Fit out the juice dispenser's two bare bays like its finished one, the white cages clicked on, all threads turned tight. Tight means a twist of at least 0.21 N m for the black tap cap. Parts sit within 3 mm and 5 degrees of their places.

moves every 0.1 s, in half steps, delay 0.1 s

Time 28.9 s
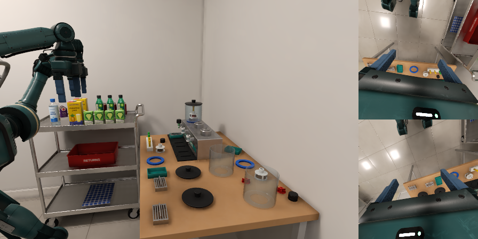C515 R403527435500600501496499600110e351497386 L380531498501600500496500600110e321502536

hold
R500496500 L500496500
R500484500e500484500 L500484500e500484500
R500470500e500466500 L500470500e500468500
R500458500e500458500 L500458500e500458500
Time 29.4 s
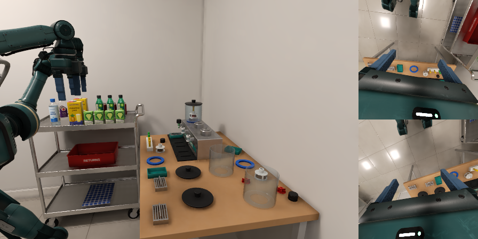C515 R403524435500600501496499600110e351494386 L380527498501600500496500600110e321498536

R500448500e502460504 L500448500e502456496
R500450500e502460504 L500450500e502456496
R500458500e500460500 L500458500e500458498
R500462500e500460500 L500462500e500460500
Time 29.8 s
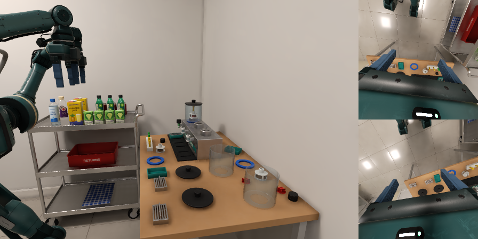C515 R402513435500600501496499600110e351485387 L380516498501600500496500600110e321489536

R500460500e500460500 L500460500e500460500
R500460500e500460500 L500460500e500460500
R500462500e500460500 L500462500e500462502
R500462500e500460500 L500462500e500462502
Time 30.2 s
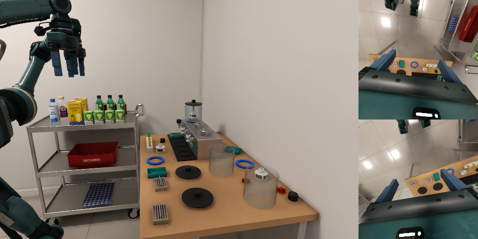C515 R402503435500600501496499600110e351476387 L380507498501600500496500600110e321480536

R500466500e500458498 L500466500e498462502
R500478500e497462494 L500478500e498468504
hold
L500500500
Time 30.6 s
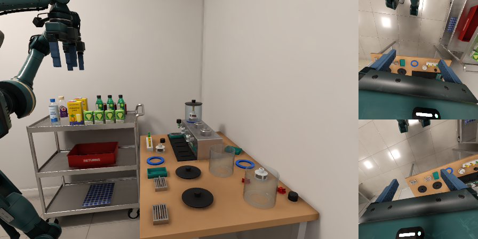C515 R402499435500600501496499600110e351469386 L380503498501600500496500600110e321474537

hold
hold
hold
L500498500
L498498504498498498500
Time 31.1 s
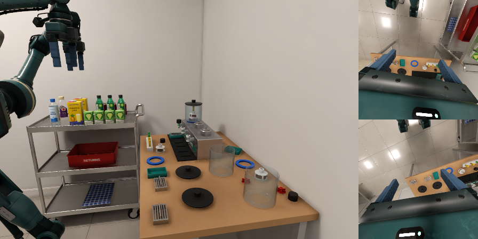C515 R403499435500600501496499600110e351469386 L380503498501600500496500600110e321474536

L497494510494496497500
L496492517491496495500
L494490521489494493500e476510521
L493490527485492490500e467514524
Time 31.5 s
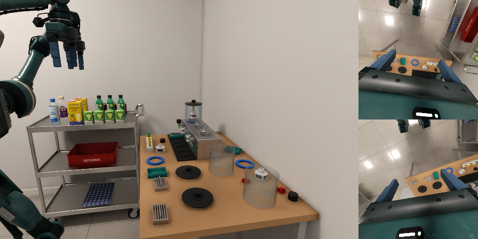C515 R403499435500600501496499600110e351469386 L379501502506600493492508599110e318476540

L490488531480492488500e463522531
L490486535478492487500e462530537
L488486538474490487500e461538541
L489488540470490486500e459546543
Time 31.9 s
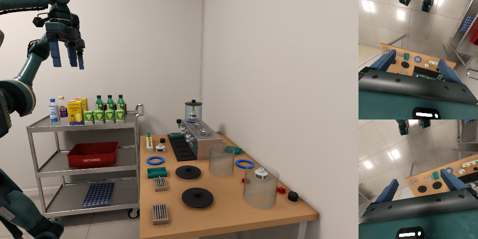C515 R403499435500600501496499600110e351469386 L377498509515596478487524596110e309482548

L487490540468492484500e459554545
L488492538466494482500e463564547
L490494535462496482500e469572546
L492496531459498481500e475580543
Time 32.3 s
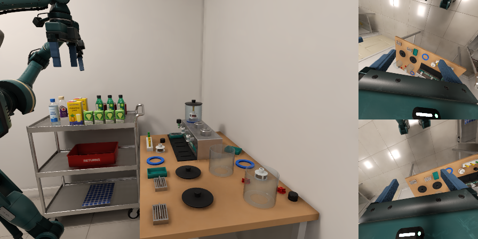C515 R402499435500600501496499600110e351469386 L375497518529584454488551585110e301496559

L495496525457502481500e485590542
L500496518455504481500e501594538
L505498509453508481500e514594533
L510496497454514483500e523594525
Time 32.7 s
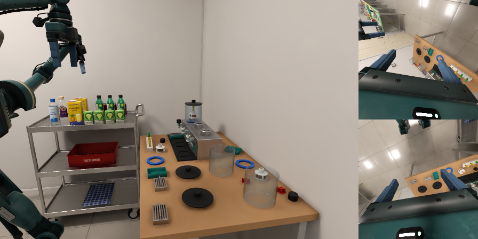C515 R402499435500600501496499600110e351469386 L374496522538558428500578562110e300517567

L514496484456518485500e541590519
L521496471456520489500e560588511
Re500498502 L529500458457524497500e575582503
L542510445462526505500
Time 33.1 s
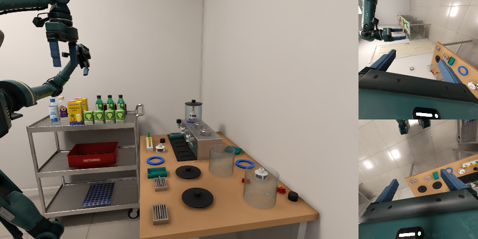C515 R402499435500600501496499600110e351469386 L379496517528526408514594531110e313537570

L552518429471526512500e593556485
L559530424480524519500e594542477
L565540422488520520500e585526474
L572550417498516518500e585516468
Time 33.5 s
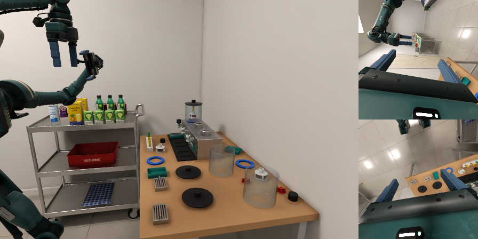C515 R403499435500600501496499600110e351469386 L392502500508512401506599513110e334546565

L574558412510512517500e588506461
L574566410520508514500e584494458
L570574411529508511500e579482454
L562580414541508507500e582470446
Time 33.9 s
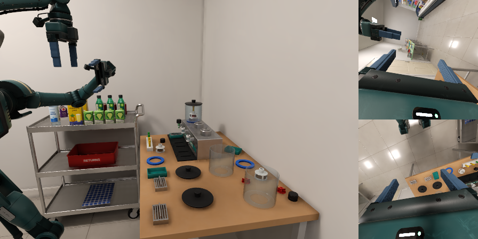C515 R403499435500600501496499600110e351469386 L408516480497526404497596526110e353545555

L555586421549508506500e577466440
L548588432555508503500e567460439
L542584447559508501500e563454436
L536574461562506498500e551452435
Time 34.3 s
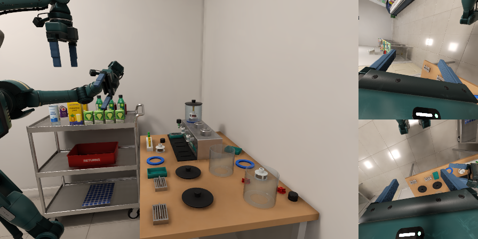C515 R403499435500600501496499600110e351469386 L419535464489562422497578562110e369537541

L531564474562502497500e541448439
L531552488560500495500e531448442
L528538501556500493500e529450440
L525526507551498492500e520454447
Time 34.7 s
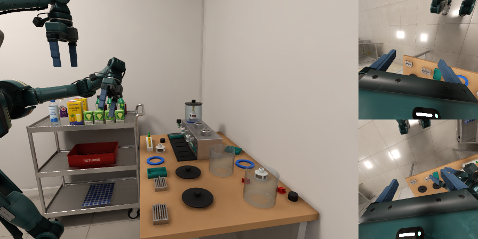C515 R403499435500600501496499600110e351469386 L426546461490590458500542591110e377525527

L523516509547496492500e512458452
L522506513541494491500
L518500514533496492500
L514498512527496493500
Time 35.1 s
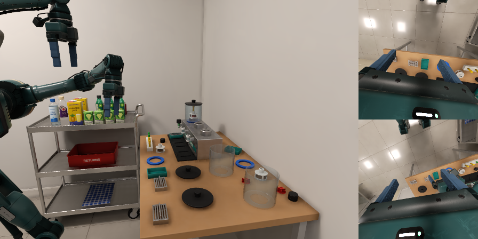C515 R402499435500600501496499600110e351469386 L430548463497599488498512599110e380518517

L511496511521496493500
L507496507514498496500
L504498503508498499500
hold
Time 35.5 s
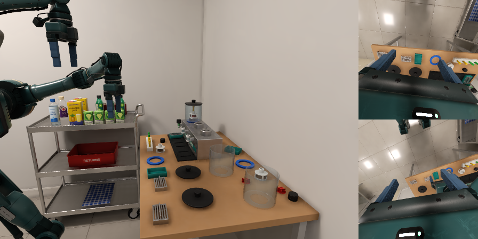C515 R402499435500600501496499600110e351469386 L432548465500600500496500600110e380515514

hold
hold
B501500500
B506503501
L500500500 B514507503
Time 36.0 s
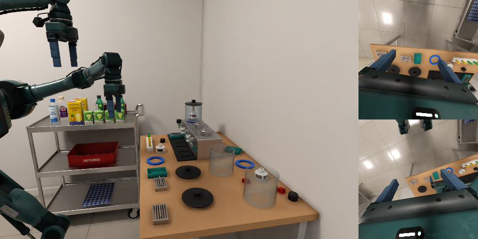C515 R403499435500600501496499600110e352469387 L433547465500600500496500600110e381515514

B522510504
B531514506
B538518507
B545521508
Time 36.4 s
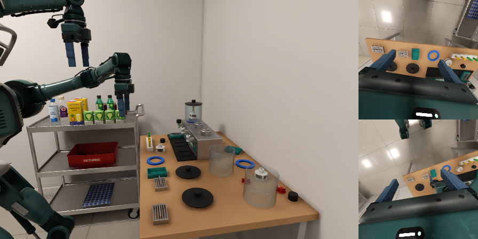C515 R416499443500600501494499600110e365469394 L445547474500600500494500600110e392515522

B550523509
B554525511
B557527511
B560528511
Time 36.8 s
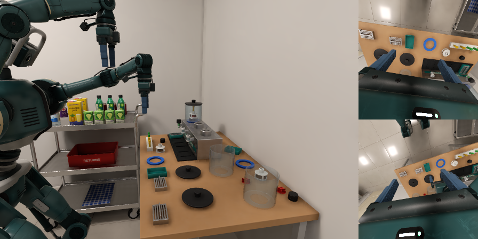C515 R439499459500600501491499600110e389469408 L467547491500600500491500600110e412515537

B561529512
B561529512
B560528511
B557526511
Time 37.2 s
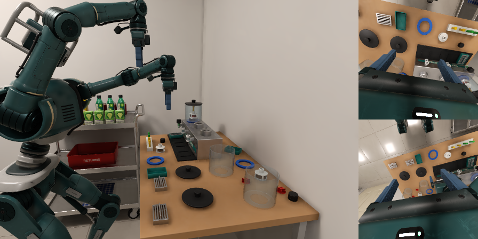C515 R465499479500600501488499599110e417469426 L492548511500600500487500599110e435515555

B553525510
B548523509
B542520508
B535516507
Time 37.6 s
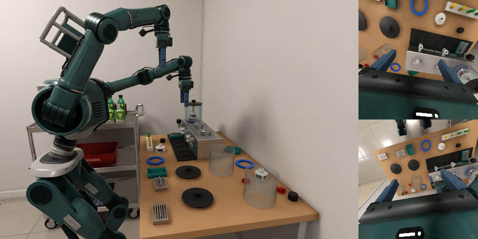C515 R485499495500600501485499599110e438469440 L511548528499600500484500599110e453515570

B528513505
B520509504
B512505502
hold
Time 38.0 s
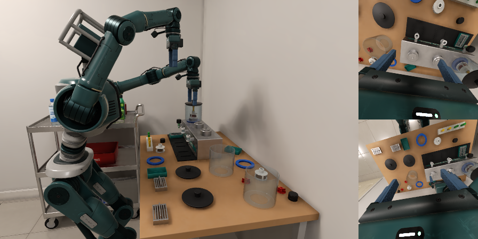C515 R493499502500600501484499599110e448469447 L519548536499600500483500599110e461515577

hold
hold
hold
hold
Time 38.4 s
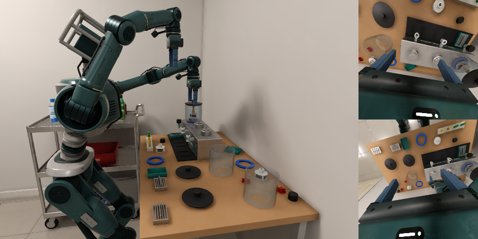C515 R493499501500600501484499599110e448469447 L519547535500600500483500599110e461515577

hold
hold
R503500488e506502485 L495484495e496482497
R509502471e514502466 L488472487500500500466e493468493
R514518450e521504439 L476486469502500496500e492480501
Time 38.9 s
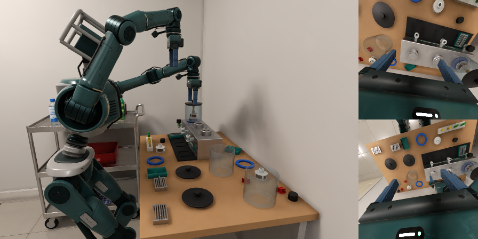C515 R494499500500600501484499599110e449469443 L518545534500600500483500599109e460511576

R516536436e519506423 L464514454501500494500e495498511
R519548425e520512413 L457542445501500492500
R521552421e521520411 L450562438501498490500
R523554421e514522418 L448570436501498490500
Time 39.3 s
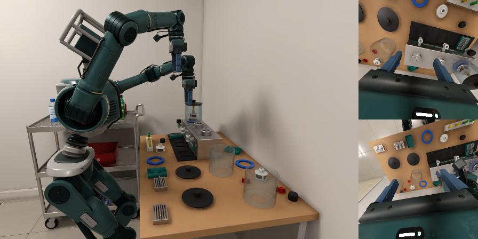C515 R497508485500600501484499599110e454472424 L510550524506600502483499599076e459513579

R522554419 L448572436501500490500
R520556419e514534420 L448570436501500488500
R520556419 L450570436501500490500
R522554419 L450570436501500490500
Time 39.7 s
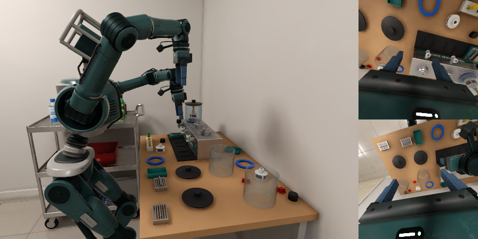C515 R502520467500600501484499599110e456479407 L499566509515599503482500598076e462517576

R523554421 L448572438501500490500
R521558423e508550435 L448570438503500490500
R519562427 L450570436503500490500
R515566444 L450570436501500488500
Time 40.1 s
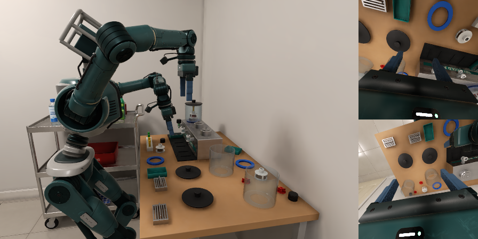C515 R507533449500600501484499599110e457489392 L488582495523597505482499598076e467522564

R510566465 L450570438501498488500e517524425
R506552481e509538475 L450570440501498490500e512524418
R503534492 L453570441501500490500
R500518498 L460568450
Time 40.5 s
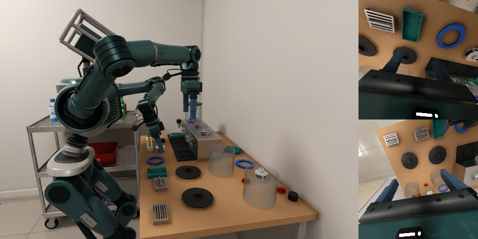C515 R509546442500600501484499599110e459496387 L477598481532595506481500598076e470529547

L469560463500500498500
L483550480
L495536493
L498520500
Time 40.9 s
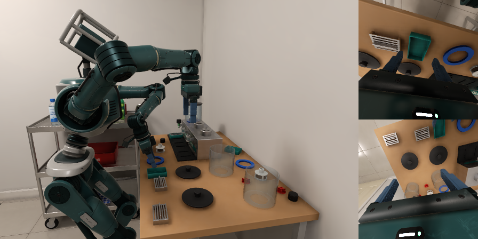C515 R509547442500600501484499599110e459496387 L472611474534594507481500598076e470536539

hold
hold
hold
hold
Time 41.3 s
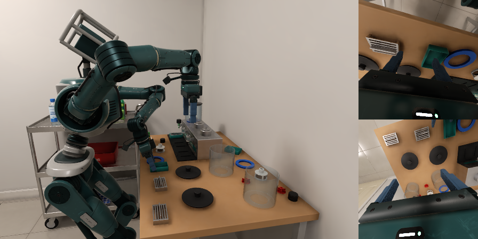C515 R509547442500600501484499599110e459496387 L471612474534594506481500598076e470537539

hold
hold
L501488510500508502534
L499480522499516506500
L495484539497530512500
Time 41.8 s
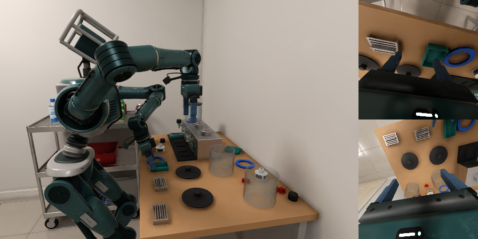C515 R509547442500600501484499599110e459496387 L471610476532595504487500599090e470535544

L493490555500544518500e496478583
L494494567502550520500e491480592
L493496573503554522500e484486597
L491498576505556522500e480484585
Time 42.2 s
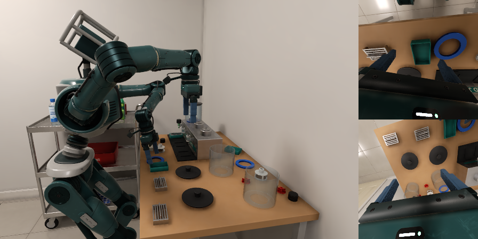C515 R509547442500600501484499599110e459496387 L470608491517598496524500597110e468531564

L493498575508556519500e477488577
L495496571510552517500
L494502565510546517500
L496510549507530511500
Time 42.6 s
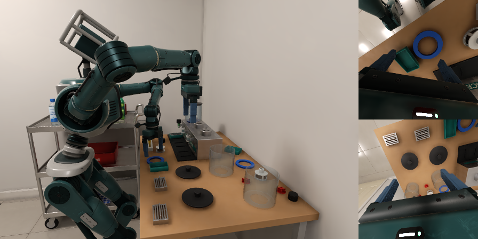C515 R509547442500600501484499599110e459497387 L468608508501600499562500579110e463529578

L498524532504514503500
L500530514
L500528504500502500500
L500516500
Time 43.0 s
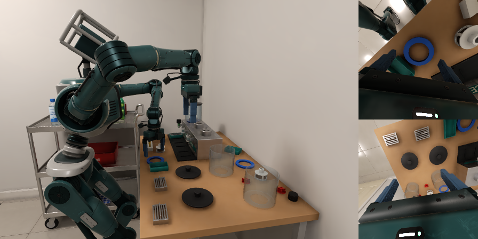C515 R509547442500600501484499599110e459497387 L468614511500600500565500576110e462532580

hold
hold
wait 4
L504512500
L506524499
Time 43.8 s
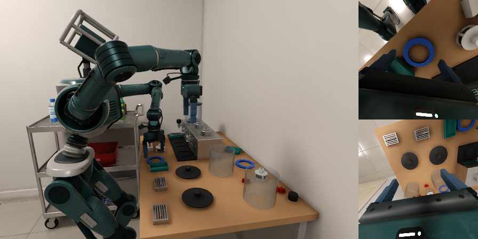C515 R509547442500600501484499599110e459497387 L468614511500600500565500576110e463533580

L506532499
L504534500
L502528500e503510494
L502518500
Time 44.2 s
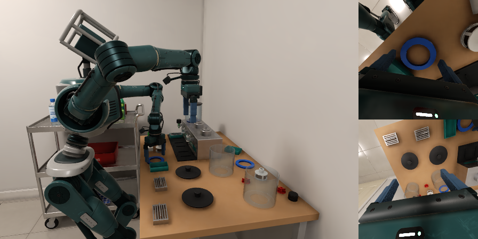C515 R509547442500600501484499599110e459496387 L469622511500600500565500576110e463537579

L502508500
hold
hold
L498500500500500500479
hold
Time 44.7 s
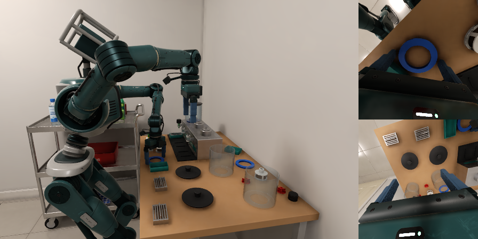C515 R509547442500600501484499599110e459496387 L470623511500600500565500576110e463537578

L500502500
hold
hold
hold
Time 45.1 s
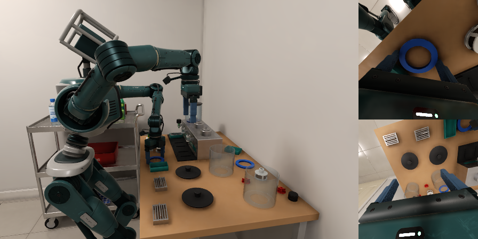C515 R509547442500600501484499599110e459496387 L470623511500600500565500576094e463537578

L500500500500500500494
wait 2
L502480500
L505456505500498500500
L518434518500490500500
L534424532500480500500
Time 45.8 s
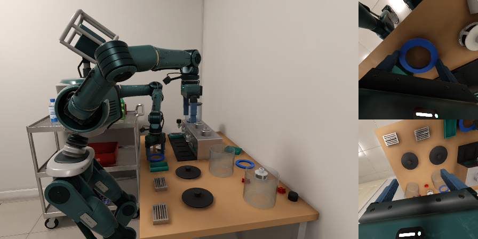C515 R509547442500600501484499599110e459496387 L471615512500600500562500578094e462532582

L552428546500476500500
L561436557502474500500e471460540
L568442562502472500500
L570446564500472500500
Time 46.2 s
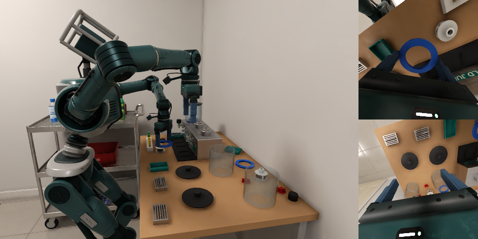C515 R509547442500600501484499599110e459497387 L484599524500600500545500589094e455524591

L568450564500472500500
L568448564502472500500
L570448564502472500500
L570448564500472500500e491480505
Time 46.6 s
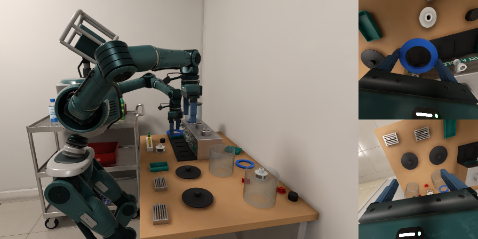C515 R509547442500600501484499599110e459497387 L499588539500600500525500597094e451521595

L570448566500472500500e496478498
L570448566502472500500
L570446564502474498500
L570448564502474498500
